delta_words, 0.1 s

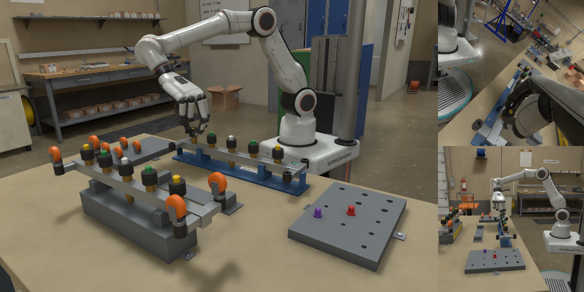R -102 287 997, 1 100 1, 83 0 -56, 22, tips 21 46 176, 34 89 178, 8 89 177, -15 61 79, -31 60 72. Base. Camera 402, -2 33 94, 100 5 0

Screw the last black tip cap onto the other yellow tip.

R down 5 tipaway 0 close 15t504523493i498489496m500489495r500500499l501499500 B500500500
